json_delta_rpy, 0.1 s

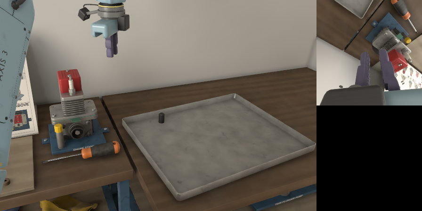R 552 -314 257, 0 0 -100, -80 60 0, 16. Base. Camera -201 -146 507, 81 -33 -48, -36 -93 3

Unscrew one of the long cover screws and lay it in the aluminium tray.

{"arm": {"position": {"x": 0.8, "y": 19.1, "z": 1.1}, "rotation": {"roll": 0.2, "pitch": 0.1, "yaw": -9.2}}}
